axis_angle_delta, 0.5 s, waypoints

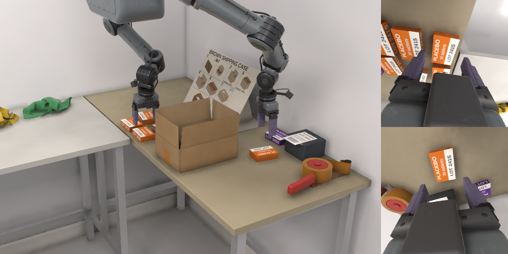R 468 -243 125, 6 -1 -100, 20 98 0, 80. L 139 151 90, 1 14 -99, -100 7 0, 80. Base. Camera -787 -1671 972, 49 77 -41, 85 -53 1

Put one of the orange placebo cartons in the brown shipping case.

right position: -0.2 0.2 -10.6; rotation: -0.35 0.88 0.32 0.2
left position: 0.0 0.0 0.0
base: 0.0 0.0 0.0
